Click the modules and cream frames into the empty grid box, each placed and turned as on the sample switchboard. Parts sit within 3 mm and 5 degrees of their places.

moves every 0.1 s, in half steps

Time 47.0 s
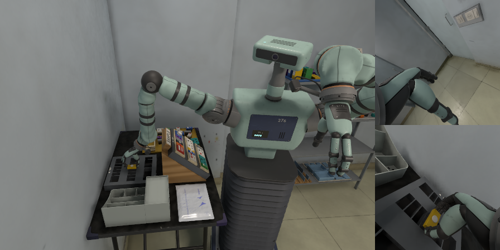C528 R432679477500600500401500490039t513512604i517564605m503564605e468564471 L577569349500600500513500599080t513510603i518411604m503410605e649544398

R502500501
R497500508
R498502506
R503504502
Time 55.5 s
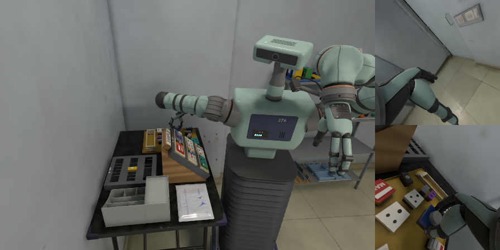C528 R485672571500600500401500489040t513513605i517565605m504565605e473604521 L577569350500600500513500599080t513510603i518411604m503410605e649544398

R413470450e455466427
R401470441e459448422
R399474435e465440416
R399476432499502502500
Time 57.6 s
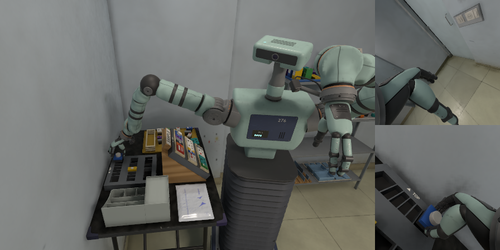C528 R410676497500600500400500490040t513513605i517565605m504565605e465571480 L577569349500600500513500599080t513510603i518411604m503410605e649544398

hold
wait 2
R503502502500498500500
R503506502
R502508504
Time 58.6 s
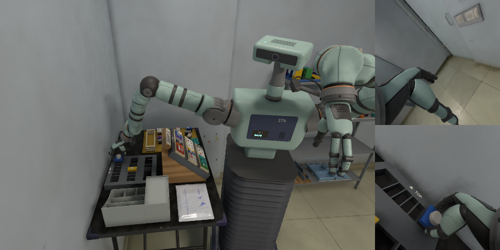C528 R410679497500600499401500490039t512513605i517565605m504565605e464573481 L577569349500600500513500599080t513510603i518411604m503410605e649544398

R498500509
R500502507
R503504500
hold
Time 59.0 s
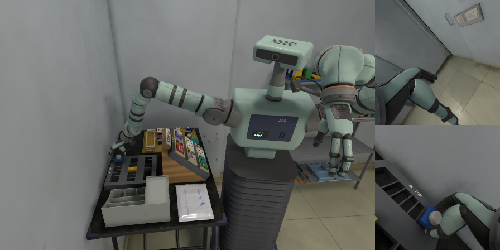C528 R410680497500600499401500490040t513513605i518565605m504565605e464574481 L577569349500600500513500599080t513510603i518411604m503410605e649544398

hold
hold
hold
R502502501t502527492i500483496m500490497
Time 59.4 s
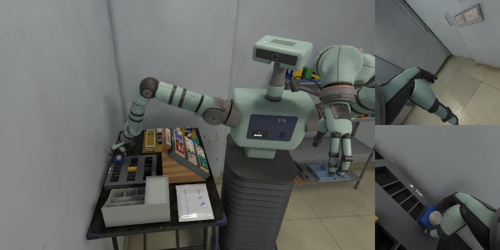C528 R410680497500600499401500490040t513513605i517565605m504565605e464574481 L577569349500600500513500599080t513510603i518411604m503410605e649544398

R502510501t504540485i500474492m500485496
R502514501t504542483i499473491m500484495
R502514501t505542483i499471491m500483495
R502514501t505543482
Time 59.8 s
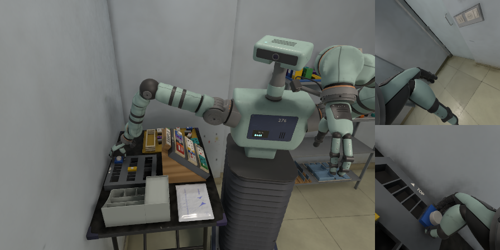C528 R410682497500600499401500490038t513513604i518564605m503565605e463576482 L578569349500600500513500599080t513510603i518411604m503410605e649544398

R502520501
R502522501
R502518501
R502508501
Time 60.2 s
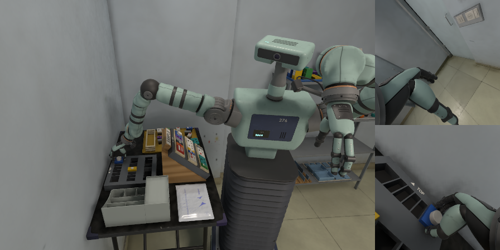C528 R410683497499600499401499490038t513514604i521564605m503565605e463577482 L578569349500600500513500599080t513510603i518411604m503410605e649544398

R502500501
R502498501
hold
hold
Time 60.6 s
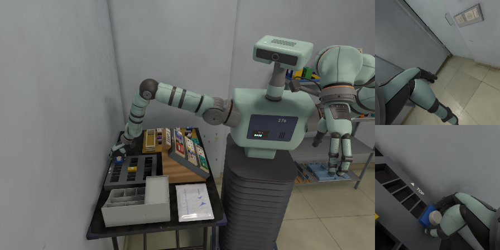C528 R410682497500600499401500490038t513513605i521564605m503564605e463576482 L577569349500600500513500599080t513510603i518411604m503410605e649544398

Rt503534489i497479494m500488497
R502498501t501512498i499492499m500495499
Rt500499500i501500500m500501500
R502496501t500499500i501501500
Rt500499500i501502500m500502500
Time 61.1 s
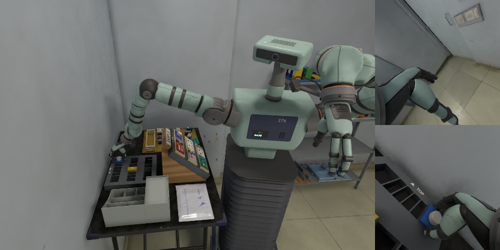C528 R410682497500600499401500490043t513510605i521565605m504566605e463576482 L577569349500600500513500599080t513510603i518411604m503410605e649544398

R503492502t500499500i500502500m500502500
R503484502t500495500i500505500m500506500
R502474501t500492500i498509500m500509500
R502468501t500495500i498507500m500507500
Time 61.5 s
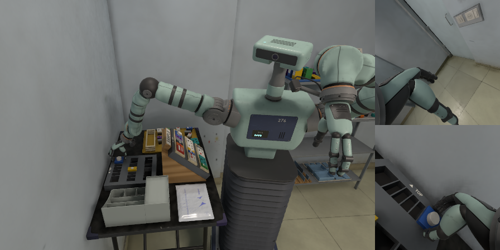C528 R410680497500600499401500490052t513506605i521570606m503571606e464574481 L577569349500600500513500599080t513510603i518411604m503410605e649544398

R504466505t500498500i498503500m500502500
R512472521500496500500t500501500
R519480544500494500500i499499500
R529488569500492500500
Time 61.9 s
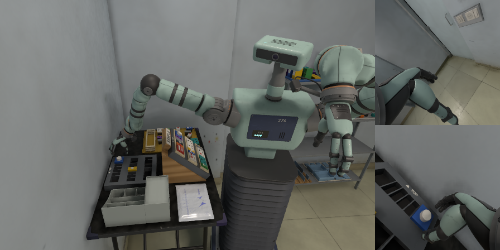C528 R412674502500600499401500487056t513505605i519574606m503574606e465571480 L577569349500600500513500599080t513510603i518411604m503410605e649544398

R539492589500488500500
R551494603502486501500
R560496607502488501500
R564498608500488500500
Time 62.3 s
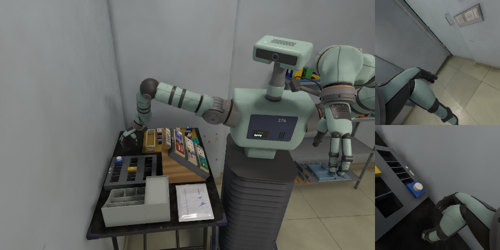C528 R422674523500600500402500478056t513505605i518573606m503573606e463577485 L577569350500600500513500599080t513510603i518411604m503410605e649544398

R569498604500488500500
R575498601500490500500
R577496597500490500500
R582498594502492501500
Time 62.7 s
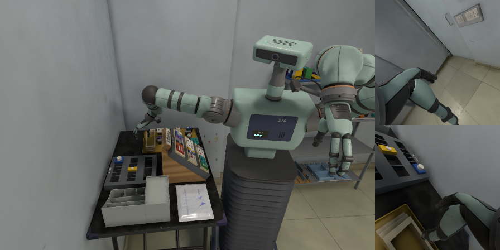C528 R437674545500600500405500470056t513505605i518573606m503573606e462589496 L577569349500600500513500599080t513510603i518411604m503410605e649544398

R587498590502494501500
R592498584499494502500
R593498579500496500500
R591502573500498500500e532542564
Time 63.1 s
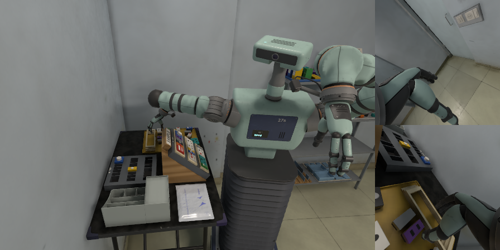C528 R457674564500600500406500465056t513505605i518573606m503573606e467599511 L577569349500600500513500599080t513510603i518411604m503410605e649544398

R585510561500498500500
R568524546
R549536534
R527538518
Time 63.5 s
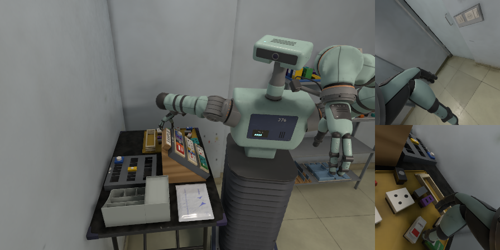C528 R472679575500600500407500464056t513505605i518573606m503573606e475607523 L577569350500600500513500599080t513510603i518411604m503410605e649544398

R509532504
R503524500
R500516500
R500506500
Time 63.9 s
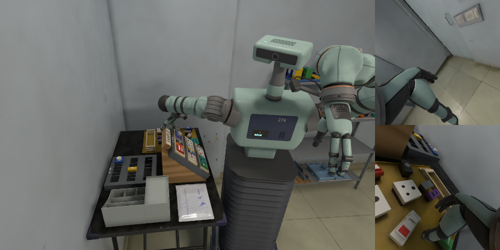C528 R473685575500600500406500465056t513505605i518573606m503573606e476611524 L577569349500600500513500599080t513510603i518411604m503410605e649544398

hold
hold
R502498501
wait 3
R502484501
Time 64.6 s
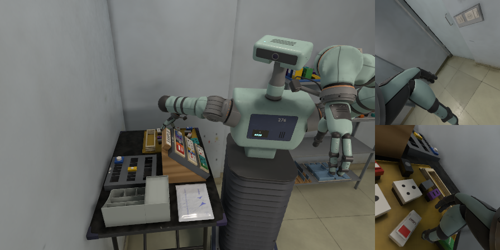C528 R473685575500600500406500465056t513505605i518573606m503573606e476611524 L577569349500600500513500599080t513510603i518411604m503410605e649544398

R502470501
R502464501
R507466500
R526480492
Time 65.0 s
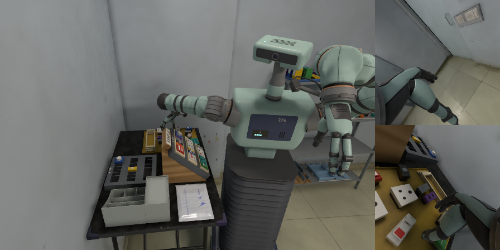C528 R473679575500600500406500465056t513505605i518573606m503573606e475607523 L577569349500600500513500599080t513510603i518411604m503410605e649544398

R548496483
R558506479
R556508482e507512508
R534516491
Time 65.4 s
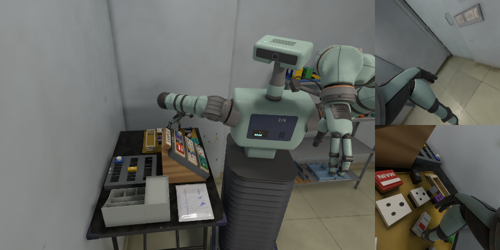C528 R484680571499600501406500465056t513505605i518573606m503573606e475607524 L577569349500600500513500599080t513510603i518411604m503410605e649544398

R512524497
R503524500
R502518501
R502508501
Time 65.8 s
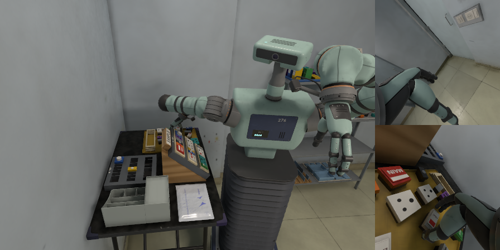C528 R485685570500600500406500465056t513505605i518573606m503573606e477610525 L577569350500600500513500599080t513510603i518411604m503410605e649544398

hold
hold
hold
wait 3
Rt500505500i500496500m500495500
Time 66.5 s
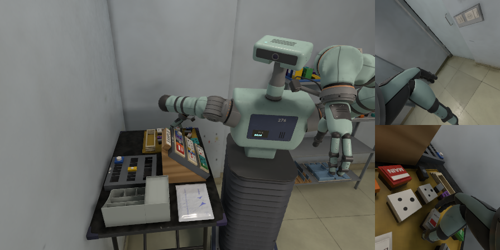C528 R485685570500600500406500465056t513505605i518573606m503573606e477610525 L577569350500600500513500599080t513510603i518411604m503410605e649544398

hold
Ri500496500m500495500
Rt500504500i500495500m500495500
Rt500504500m500495500
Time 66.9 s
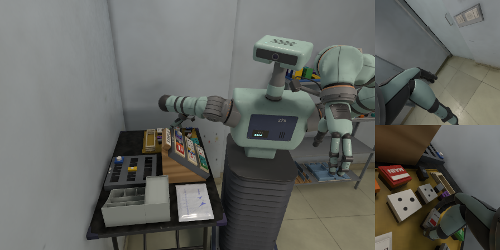C528 R485685570500600500406500465044t513510605i518568606m504567606e477610525 L577569349500600500513500599080t513510603i518411604m503410605e649544398

Rt500504500i500495500m500494500
Rt500499500i500495500m500499500
Rt500501500i500499500m500499500
Rt500510499i500495499m500497499
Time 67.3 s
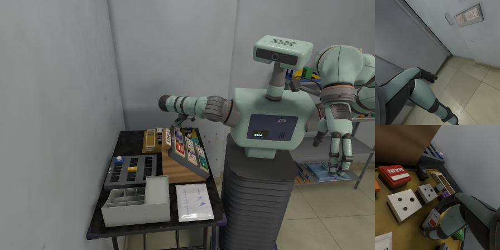C528 R485685570500600500406500465043t513509605i518565606m504565606e477610525 L577569349500600500513500599080t513510603i518411604m503410605e649544398

Rt501520497i499491498m500494498
Rt501524495i499487497m500492497
hold
R502490501t501523495i500485497m500490498
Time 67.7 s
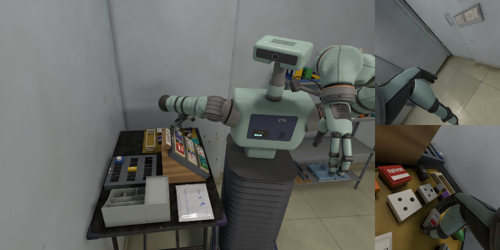C528 R485685570500600500406500465040t513512604i517564605m503565605e477610525 L577569350500600500513500599080t513510603i518411604m503410605e649544398

R502478501
R502466501
R502452501
R493452500499492502500
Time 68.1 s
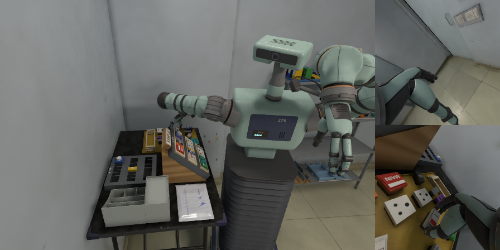C528 R485677571500600501407500464039t513512605i518564605m503564606e475606524 L577569349500600500513500599080t513510603i518411604m503410605e649544398

R474462498499478502500
R455474494500460500500
R438480486500442500500
R428488476500430500500
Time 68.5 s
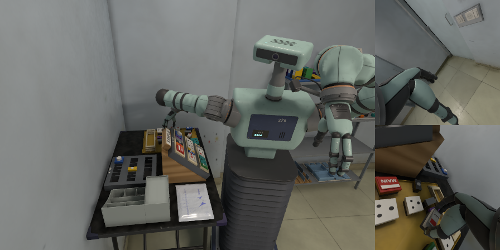C528 R474672568500600500425500434039t513512605i518564605m503564606e474601522 L577569350500600500513500599080t513510603i518411604m503410605e649544398

R424492468500422500500
R428496459500418500500
R434496451499418502500
R443496443499418502500
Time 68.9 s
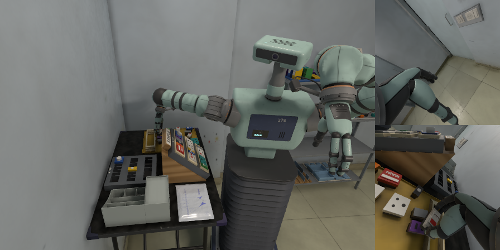C528 R460672559500600500470500404039t513512605i518564605m503564606e471599518 L577569350500600500513500599080t513510603i518411604m503410605e649544398

R451496436500418500500
R458496426502418501500e471486446
R467496418500418500500e470480433
R475496409500416500500
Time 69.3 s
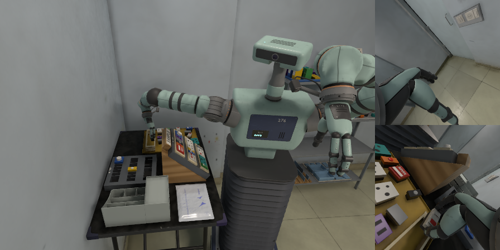C528 R449672541499600500540500408039t513512605i518564605m503564606e465595506 L577569349500600500513500599080t513510603i518411604m503410605e649544398

R483496402500416500500
R491496396500418500500
R498496389500420500500
R505496386501424498500
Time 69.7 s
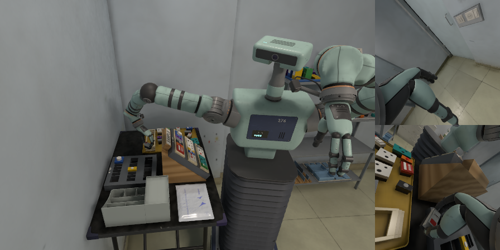C528 R447672517499600500587501450039t513512605i518564605m503564606e462582488 L577569349500600500513500599080t513510603i518411604m503410605e649544398

R512498384501428498500
R517500388498432499500
R519502397498440499500
R519508417501452498500
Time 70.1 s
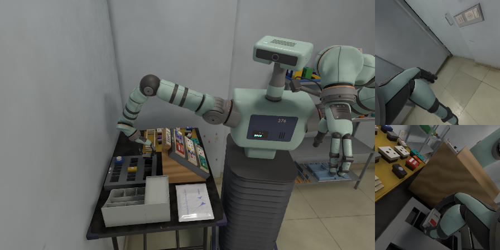C528 R450672496499600500600501492039t513512605i518564605m503564606e465570477 L577569349500600500513500599080t513510603i518411604m503410605e649544398

R517518438501466498500
R511518461498480499500
R506508485
hold
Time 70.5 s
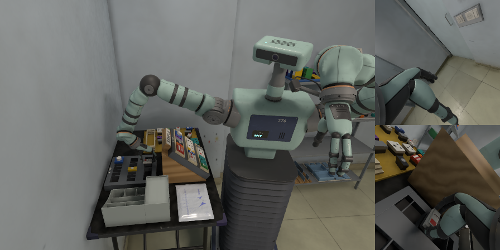C528 R452676486500600500599500510039t513512605i518564605m503564606e465570476 L577569349500600500513500599080t513510603i518411604m503410605e649544398

hold
R503496502500500500500
hold
R502496501
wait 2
R503502500t503523495i499486497
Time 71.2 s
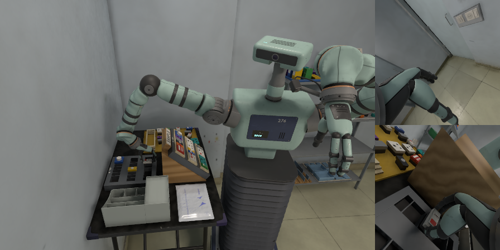C528 R452676486500600500599500510039t513512605i518564605m503564606e465570476 L577569349500600500513500599080t513510603i518411604m503410605e649544398

R503508500497500500500
R503510500
R502506501
R500502503
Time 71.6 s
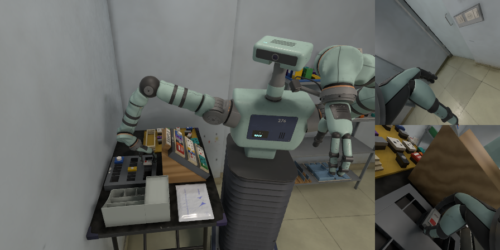C528 R452678486500600498599500510039t514512605i517564605m503564606e465572477 L577569349500600500513500599080t513510603i518411604m503410605e649544398

R499500504
R502502501t500523495m501491498
R507502498
R504506501
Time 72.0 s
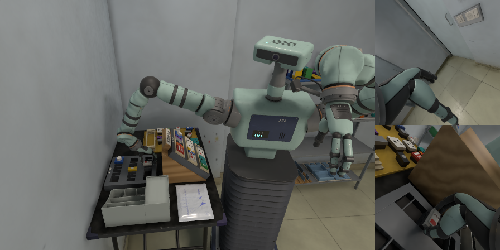C528 R452679486499600499599501510039t513512605i518564605m504564606e464572477 L577569349500600500513500599080t513510603i518411604m503410605e649544398

R500506503
R500504503
hold
hold
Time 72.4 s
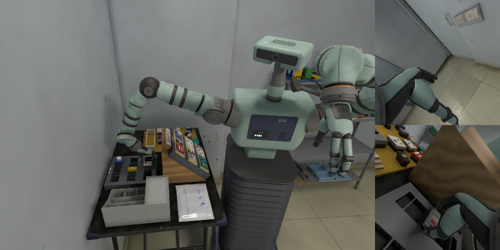C528 R452680486500600499599501510039t513512605i518564605m504564606e464573477 L578569349500600500513500599080t513510603i518411604m503410605e649544398

hold
R500508503t502528493i500484497m500490497
R500516503t503535489i499479494m500487496
R502516501t503536488i499478494
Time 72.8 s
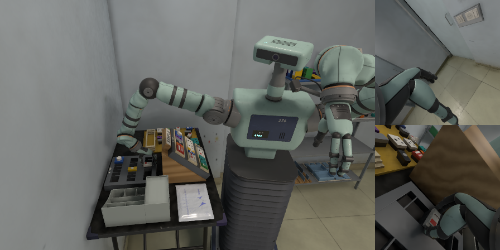C528 R452681486500600499599500510039t513512604i518564605m504564605e464574478 L577569349500600500513500599080t513510603i518411604m503410605e649544398

R502514501t503537488i499477494m500485496
R502520501
R502522501i500476493
R502518501m501486496
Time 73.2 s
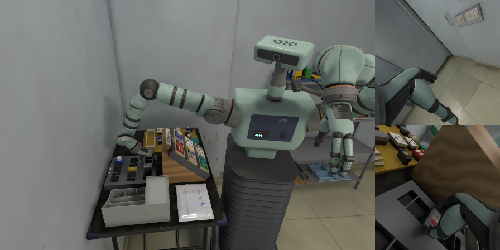C528 R452683486500600499599500510039t513512605i517563605m503563605e463576479 L578569349500600500513500599080t513510603i518411604m503410605e649544398

hold
R499508502
R499500502
R502498501
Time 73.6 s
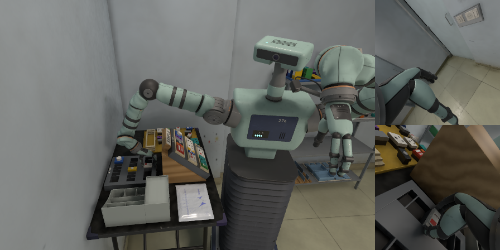C528 R452683486500600499599500510039t513512605i518563605m504563605e463575479 L577569349500600500513500599080t513510603i518411604m503410605e649544398

R502498501500498500500
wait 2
Rt502529493i499482496m500489497
Rt500510499i500494499m500496499
R502496501t500499500i500501500m500501500
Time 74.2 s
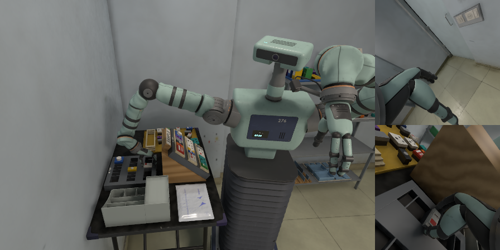C528 R452683486500600499599500511039t513512605i517564605m504564605e463575479 L577569349500600500513500599080t513510603i518411604m503410605e649544398

Rt500499500i500501500m500501500
R502494501t500499500i500502500m500502500
R502492501t500498500i500502500m500502500
R503484502t500495500i500505500m500505500
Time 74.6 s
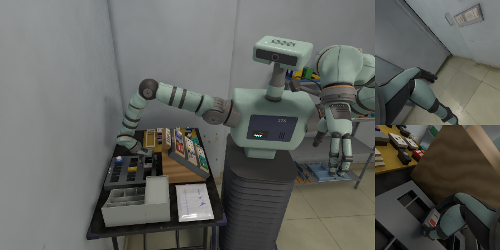C528 R452682486500600499599500511044t513509605i518566605m504566606e463575478 L577569349500600500513500599080t513510603i518411604m503410605e649544398

R503476502i500507500m500506500
R502468501t500498500i500504500m500504500
R501466506
R498478523t499501500
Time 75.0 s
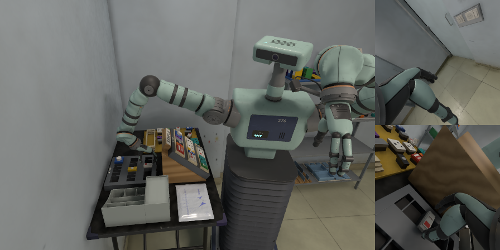C528 R452677486500600499599500511053t513506605i518572605m504571606e465570476 L577569349500600500513500599080t513510603i518411604m503410605e649544398

R492492544t499502500
R486498572
R484498595t500501500
R487498610
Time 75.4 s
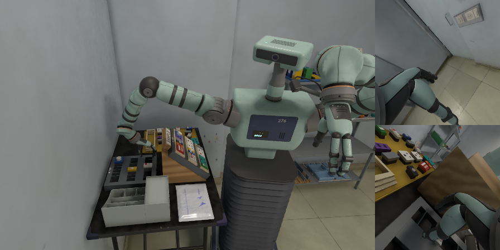C528 R448676501500600498599500511052t512507605i518572605m504571606e464573479 L577569349500600500513500599080t513510603i518411604m503410605e649544398

R492496618
R502496621
R512498621
R527498618
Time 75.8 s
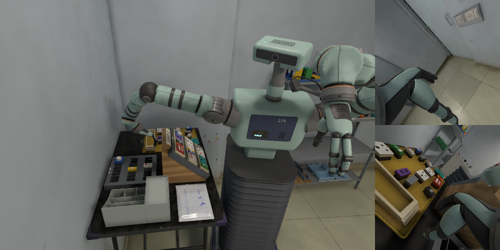C528 R448676527500600498599500511052t513507605i518572605m504571606e462582486 L577569349500600500513500599080t513510603i518411604m503410605e649544398

R543498612
R565498601
R584498585502498501500
R593500562
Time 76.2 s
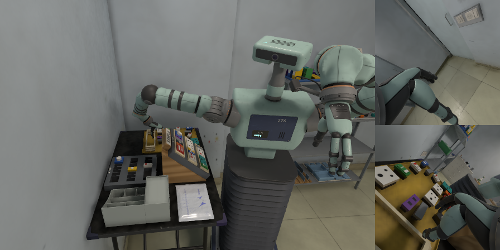C528 R461676549500600498599500511052t513507605i518572605m504571606e462586494 L577569350500600500513500599080t513510603i518411604m503410605e649544398

R592504541503498500500
R578512523
R556522512
R531528506
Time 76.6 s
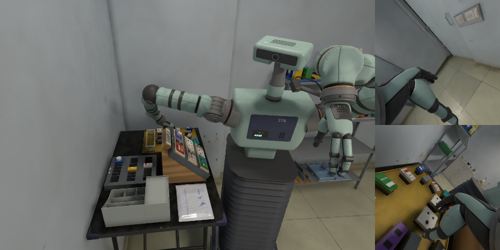C528 R477679555500600499599500512052t513507605i518572605m504571606e463588496 L577569349500600500513500599080t513510603i518411604m503410605e649544398

R510528503
R502522501
R503516500
R503508500502500501500
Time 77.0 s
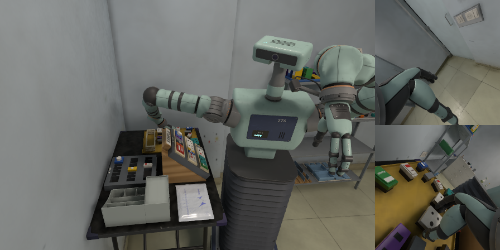C528 R479685555500600499599500512052t513507605i518572605m504571606e463591498 L577569349500600500513500599080t513510603i518411604m503410605e649544398

hold
hold
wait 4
Rt500504500i500495500m500495500
hold
